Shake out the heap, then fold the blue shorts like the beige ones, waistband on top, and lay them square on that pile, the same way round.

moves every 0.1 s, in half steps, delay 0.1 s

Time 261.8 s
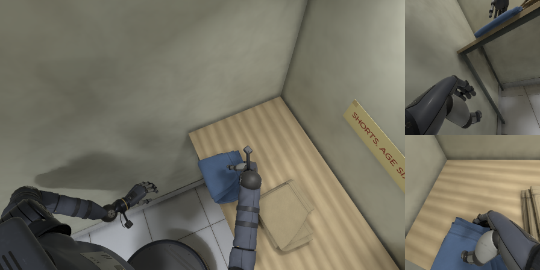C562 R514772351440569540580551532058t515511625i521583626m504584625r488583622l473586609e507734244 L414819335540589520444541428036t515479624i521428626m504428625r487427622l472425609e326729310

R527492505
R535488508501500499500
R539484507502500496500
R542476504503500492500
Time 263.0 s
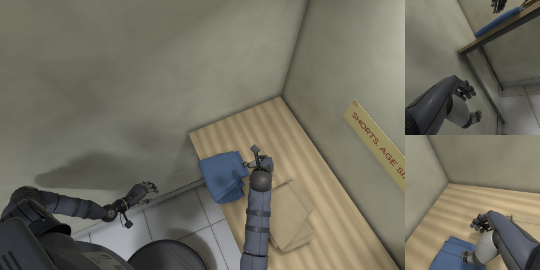C562 R528757350454576546588530538057t515511625i521583626m504584625r488583622l473586609e515731240 L414819335540589520444541428036t515479624i521428626m504428625r487427622l472425609e326729310

R488480481508496482500
R485484481508496482500
R483488480509498483500
R483494480507498485500e502510468
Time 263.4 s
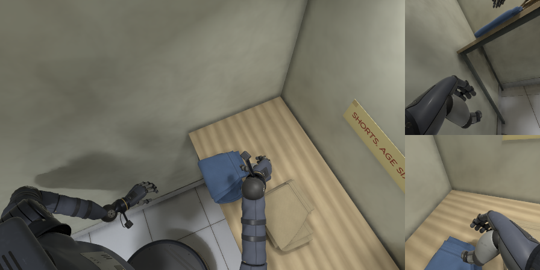C562 R526752346463579549590516541057t515511625i521583626m504584625r488583622l473586609e515733234 L414819335540589520444541428036t515479624i521428626m504428625r487427622l472425609e326729310

R482496478507498485500
R481494477509498483500
R475496474509498483500
R472496474509498483500
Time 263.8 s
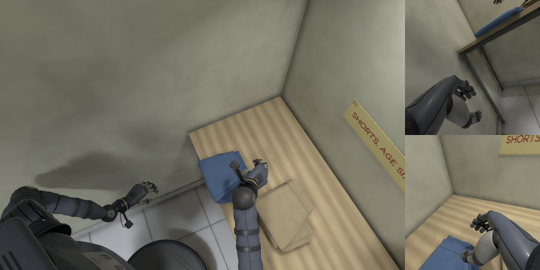C562 R522751341472580554590502543057t515511625i521583626m504584625r488583622l473586609e515736227 L414819335540589520444541428036t515479624i521428626m504428625r487427622l472425609e326729310

R469498474509498483500
R468498472509498483500
R471500472507498485500
R474500475505498487500
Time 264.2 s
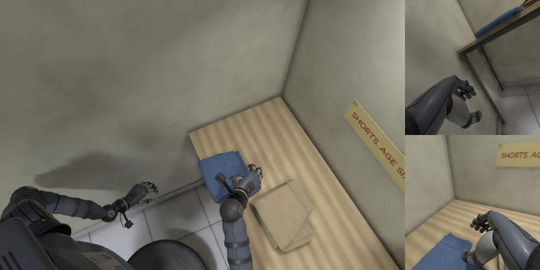C562 R516750336482579558589488544057t515511625i521583626m504584625r488583622l473586609e512740219 L414819335540589520444541428036t515479624i521428626m504428625r487427622l472425609e326729310

R478500483504498490500
R485500490
R493500496503500497500
hold
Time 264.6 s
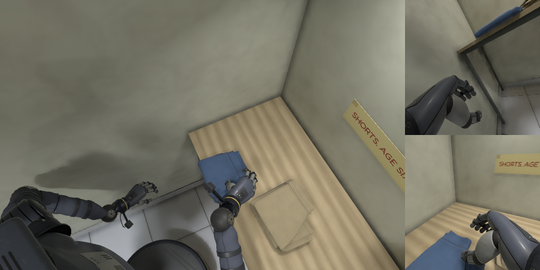C562 R512750332487578561587480544057t515511625i521583626m504584625r488583622l473586609e509742214 L414819335540589520444541428036t515479624i521428626m504428625r487427622l472425609e326729310

hold
hold
R489504494499500496500t500493500i500507500m500507500r500507500l500506499e499500496
R476506490500500492500e489506491
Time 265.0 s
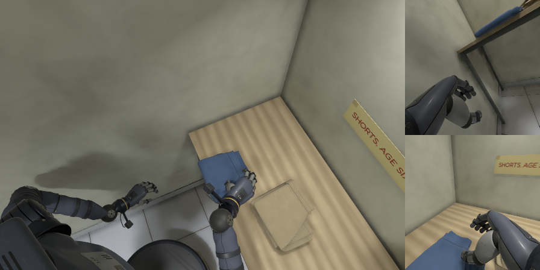C562 R512750331488578562587479544057t515511625i521583626m504584625r488583622l473586609e509742214 L414819335540589520444541428036t515479624i521428626m504428625r487427622l472425609e326729310

R461510485503500486500e473516487
R448514483505502482500e462522484
R440520480506502478500
R435522482508502473500
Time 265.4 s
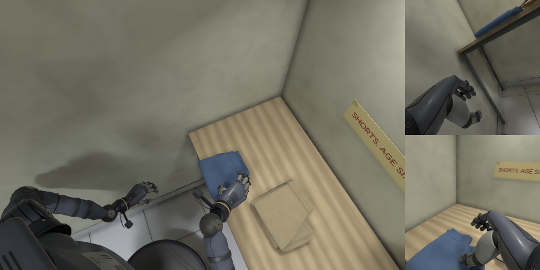C562 R505753329496578563585470543071t515504625i521589626m504590625r488590622l473592608e504745211 L414819335540589520444541428036t515479624i521428626m504428625r487427622l472425609e326729310

R437526483508502473500
R441526487508502473500
R448528492508502473500e458514491
R451528495509502475500e463510496
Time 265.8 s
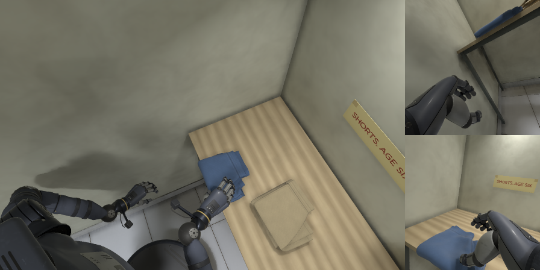C562 R492757325511574567578452540071t515504625i521590626m504590625r488590622l473592608e492750207 L414819335540589520444541428036t515479624i521428626m504428625r487427622l472425609e326729310

R453530497510502476500e463510499
R455534499512502475500e465510503
R456536503512502475500e469508511
R460536505512504475500e471506519
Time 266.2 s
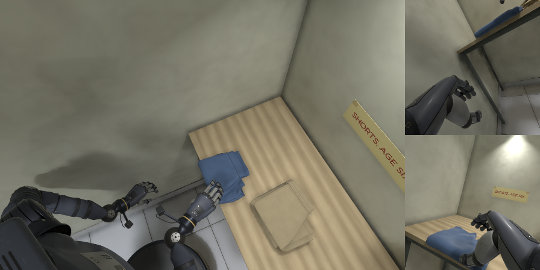C562 R482764325526565572568435535071t515504625i521590626m504590625r488590622l473592608e484752207 L414819335540589520444541428036t515479624i521428626m504428625r487427622l472425609e326729310

R467538509512504475500
R474538514512502475500
R487536518512504475500
R499536523510504476500
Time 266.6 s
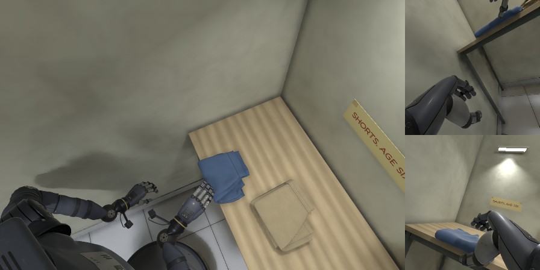C562 R475771327539552576555421526071t515504625i521590626m504590625r488590622l473592608e479753212 L414819335540589520444541428036t515479624i521428626m504428625r487427622l472425609e326729310

R509534527510504479500
R515530527507504482500
R515522522506504486500
R512514516504504490500
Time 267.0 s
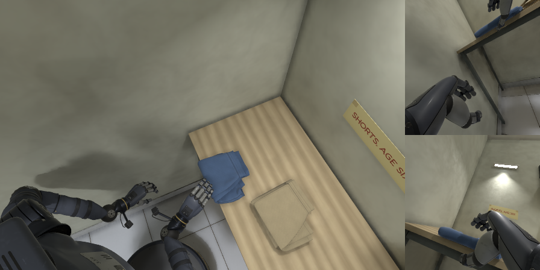C562 R477778332549539578541411518071t515504625i521590626m504590625r488590622l473592608e476752223 L414819335540589520444541428036t515479624i521428626m504428625r487427622l472425609e326729310

R507506507
hold
hold
R508502506t500503500i500497500m500496500r500496500l500494501
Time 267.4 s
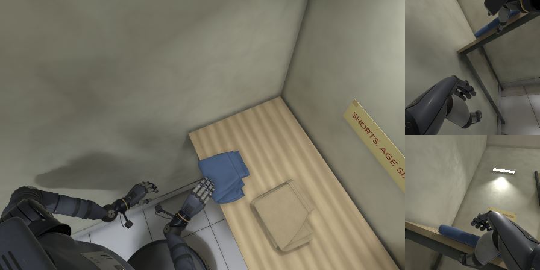C562 R478780334552535578538409516071t515504625i521590626m504590625r488590622l473592608e475752227 L414819335540589520444541428036t515479624i521428626m504428625r487427622l472425609e326729310

R517504515t500511500i500489500m500488500r500488500l500492501
R521504519m500488500
R521504516t499500500i500501500m501500500r500496500
R518500510t500509499i500497499m500498499r500497500l500496500
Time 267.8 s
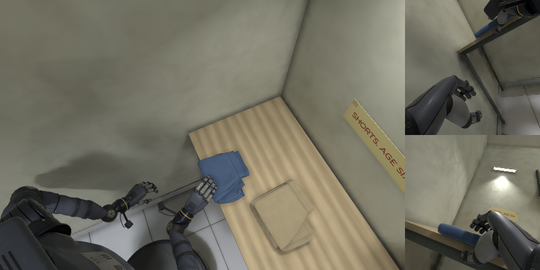C562 R482780337552535578538409516052t515513625i521580626m504580625r488580622l473584609e476751229 L414819335540589520444541428036t515479624i521428626m504428625r487427622l472425609e326729310

R513494505t500501500i500497500m500497500
R506488500t500503500i500496500m500495500l500497500
R500480500t500505500i500497500m500499501
R497478500t501517498i500492499m500497500
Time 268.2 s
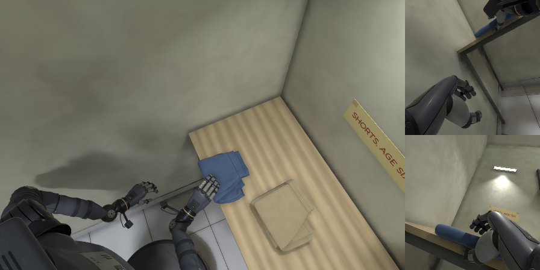C562 R484779338552535578538409516048t515515625i521579626m504578625r488578622l473580609e477751230 L414819335540589520444541428036t515479624i521428626m504428625r487427622l472425609e326729310

R497476500t500503500i500497500m500499500r500496500l500495500
R500478500t500496500i500501500r499500500l500499500
R503482500
R507490502r500502500
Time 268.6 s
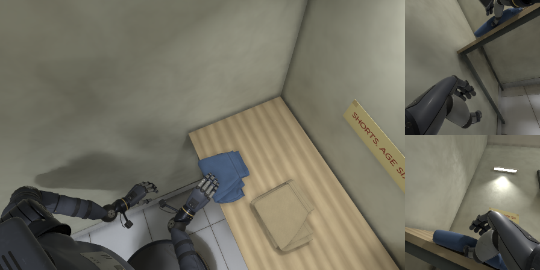C562 R484774338552535578538409516042t515519624i521576625m504577625r487576622l473578609e479751228 L414819335540589520444541428036t515479624i521428626m504428625r487427622l472425609e326729310

R511496503l500501500
R514500506
R514504506
R514504506
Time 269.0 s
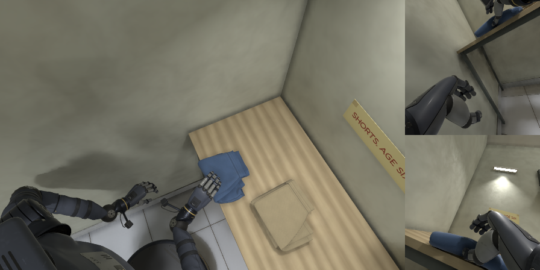C562 R486773339552535578538409516046t515516624i521577625m504577625r488578622l473579609e480751228 L414819335540589520444541428036t515479624i521428626m504428625r487427622l472425609e326729310

R513504505
hold
hold
hold
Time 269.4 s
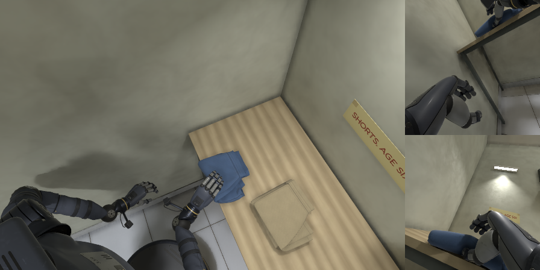C562 R488774340552535578538409516046t515516624i521577625m504577625r488578622l473579609e481751229 L414819335540589520444541428036t515479624i521428626m504428625r487427622l472425609e326729310

R497500500499500501500t500505500i500495500m500495500r500495500l500495500
R497502500498500504500
R497504500500500506500t500505500i500495500m500495500r500495500l500495500
R497504500498500507500t500504500i500495500m500495500r500494500l500495500
R499504499497500506500t500504500i500495500m500495500r500494500l500495500
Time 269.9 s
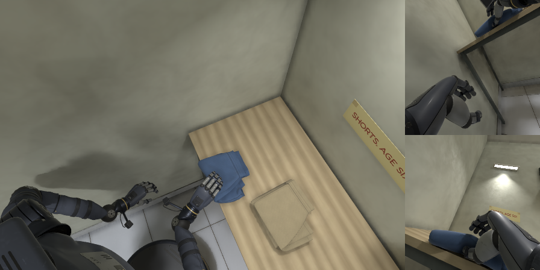C562 R488774340551537578540410516037t515520624i521573625m504572625r488573622l473575609e480751228 L414819335540589520444541428036t515479624i521428626m504428625r487427622l472425609e326729310

R499504499497500506500t500504500i500495500m500495500r500494500l500495500
R497506497497500506500t500505500i500495500m500495500r500494500l500495500
R496504498498500507500t500505500i500495500m500495500r500494500l500495500
R496504498498500504500t500505500i500495500m500495500r500494500l500495500
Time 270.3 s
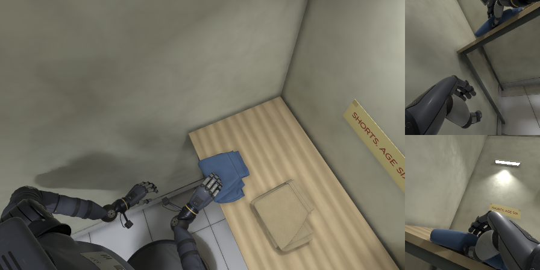C562 R487776340549541577544412518027t515524625i521567625m504566625r488566622l472569609e480751227 L414819335540589520444541428036t515479624i521428626m504428625r487427622l472425609e326729310

R496504498t499505500i500495500m500495500r500494500l500495500
R496504498t499505500i500495500m500495500r500494500l500495500
R496504498t500505500i500495500m500495500r500494500l500495500
R496504498t500506500i500495500m500495500r500494500l500495500
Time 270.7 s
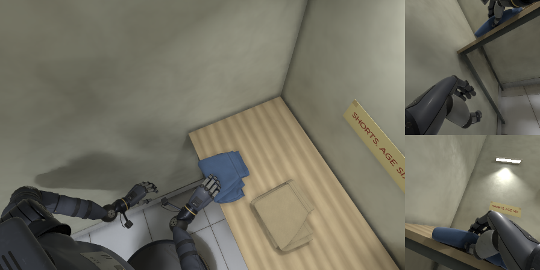C562 R486777339548542577546413519016t515530625i521561625m504560625r488559622l472562609e479751227 L414819335540589520444541428036t515479624i521428626m504428625r487427622l472425609e326729310

R496506498t500506500i500494500m500495500r500494499l500495500
R496504498t500506500i500494500m500495500r500494499l500495500
R497502497t500507499i500493499m500494499r500494499l500495500
Ri500492499m500494500r500495500l500494500
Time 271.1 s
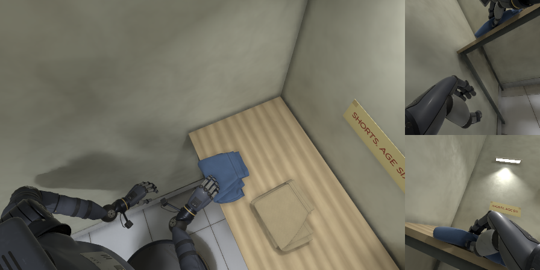C562 R485778339548542577546413519007t515533625i521556626m504555626r488552622l472556609e478751227 L414819335540589520444541428036t515479624i521428626m504428625r487427622l472425609e326729310

Rt500505498i500492498m500494499l500494500
R497502500i500497499m500493499
R494502497t502521494i499490496m500495497
R490500496t503534487i498485493m501493495
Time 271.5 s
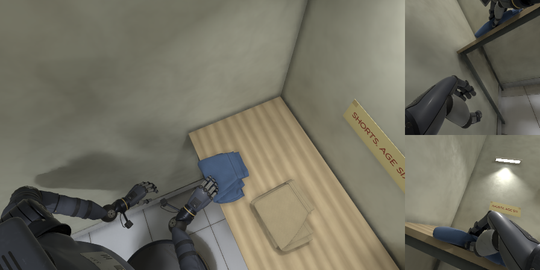C562 R485778339548542577546413519006t515531626i522552626m504551627r487549623l472550610e478751227 L414819335540589520444541428036t515479624i521428626m504428625r487427622l472425609e326729310

R486502494t505543480i497479490m501490493
R482504492
R479504490r501493497
R478504491
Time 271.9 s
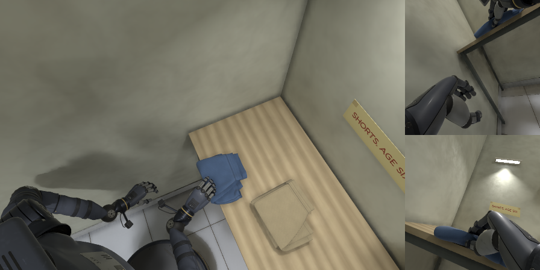C562 R482778338548542577546413519004t515534625i522553626m503552626r487550623l472549609e477752227 L414819335540589520444541428036t515479624i521428626m504428625r487427622l472425609e326729310

R478504491m502489494
R482506492
R483506494
R487504495r502494497
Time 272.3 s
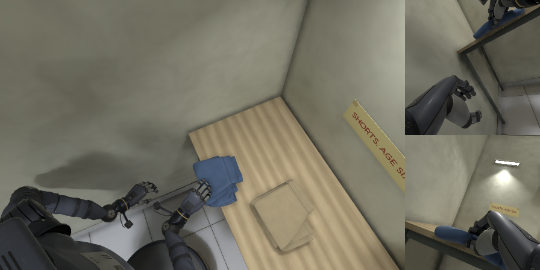C562 R478779336548542577545413519004t515534625i522553626m504552626r486549622l472549609e474752226 L414819335540589520444541428036t515479624i521428626m504428625r487427622l472425609e326729310

R493504496
hold
R500500500
hold
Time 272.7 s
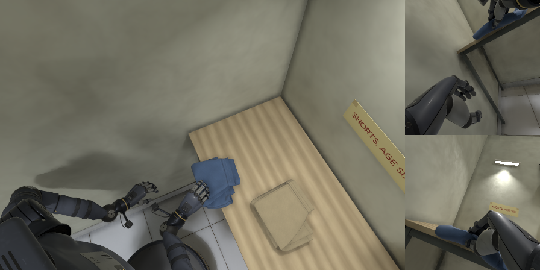C562 R476780335548542577546413519004t515534625i522554626m504552626r487547622l472549609e473752226 L414819335540589520444541428036t515479624i521428626m504428625r487427622l472425609e326729310

hold
R504500502500494500500
R511500503501488499500
R517500503503486497500
R514498503503488497500
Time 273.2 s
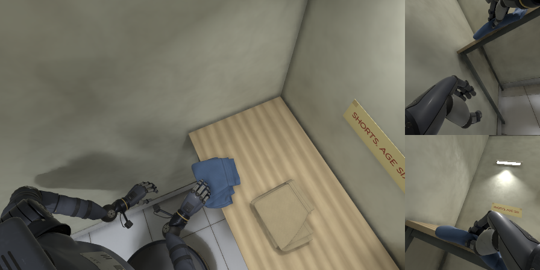C562 R477780336544541580544413521004t516534625i522554626m504552626r487547622l472549609e476752225 L414819335540589520444541428036t515479624i521428626m504428625r487427622l472425609e326729310

R508498503501492499500
R504500502
hold
hold
R504504502500502497500t503534485i497483493m500494496r500501500l499504501
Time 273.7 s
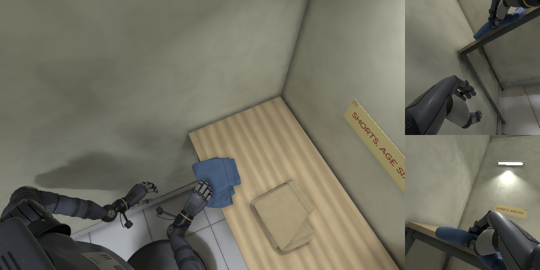C562 R478780336541540582542412522004t516534625i522554626m504552626r488546621l472549609e480752224 L414819335540589520444542428036t515479624i521428626m504428625r487427622l472425609e326729310

R506506503502502496500t500508497i499506500m499514501r499516503l496518503
R506506503502502496500t499475501i499528501m500536501r497541503l498540500
R503506503502504496500t499462499i500539499m501540499r500545500l501542496
R501504501t500456498i500536497m501530498r501535497l504527495
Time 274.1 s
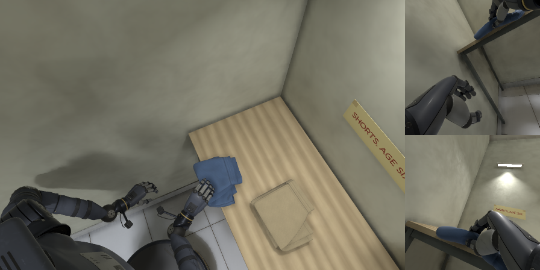C562 R479780336543538582540411521014t516535625i521562627m503565627r486562624l468567613e479752225 L414819335540589520444541428036t515479624i521428626m504428625r487427622l472425609e326729310

R499502501501504499500t500478497i500520497m500515497r502515497l503512496
R500504500503504497500t500494499i500506499m500505499r501506499l501505498
R499504501502504496500t501502500
R500504500t500502500
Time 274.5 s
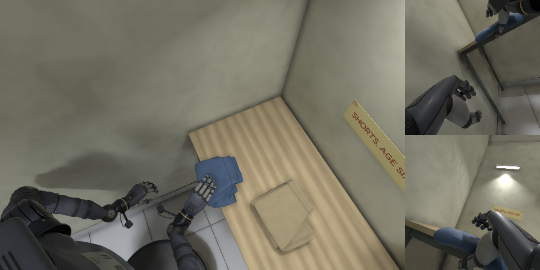C562 R479781336546536581539410518086t515496624i521597625m504596625r487596622l472595607e477751227 L414819335540589520444541428036t515479624i521428626m504428625r487427622l472425609e326729310

R500502500501504499500t500501500
R500504500503504497500
R500504500502504496500
R500504500502502496500
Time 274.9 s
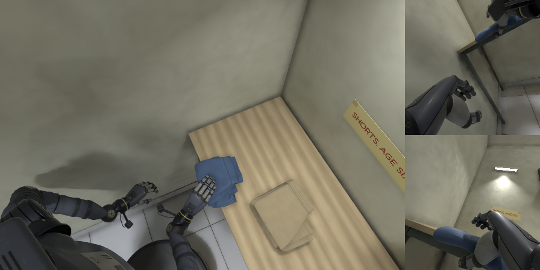C562 R479782336549534580537409516083t515498624i521596626m504596625r487597622l472597606e476751229 L414819335540589520444541428036t515479624i521428626m504428625r487427622l472425609e326729310

R500502500502502496500
R500502500500504497500
R500504500500504497500
R500504500501502499500
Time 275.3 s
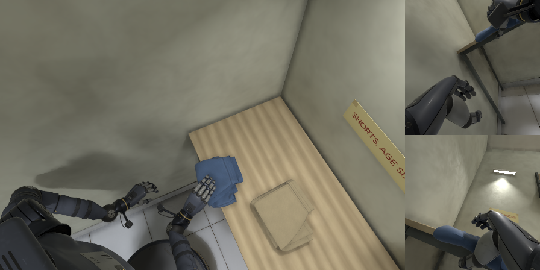C562 R479782336552532579535408515083t515498624i521596626m504596625r487597622l472597606e474751231 L414819335540589520444541428036t515479624i521428626m504428625r487427622l472425609e326729310

R503504500
hold
R503504500e507498507
R501504501e510496510
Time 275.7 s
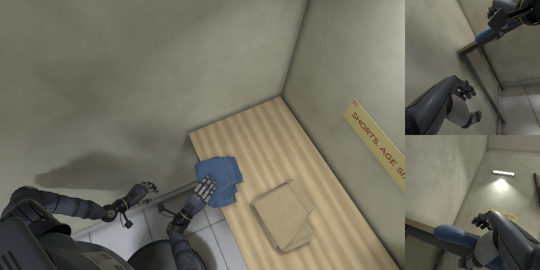C562 R480783337553531579534407514083t515498624i521596626m504596625r487597622l472597606e473751232 L414819335540589520444541428036t515479624i521428626m504428625r487427622l472425609e326729310

R501504501e508496509
R503502500
R503502500
R503500500
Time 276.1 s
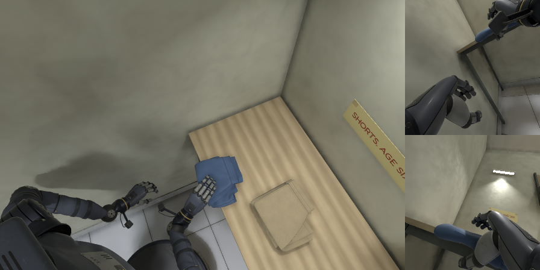C562 R480784337553532579534407514083t515498624i521596626m504596625r487597622l472597606e475750234 L414819335540589520444541428036t515479624i521428626m504428625r487427622l472425609e326729310

R501496501
hold
hold
hold
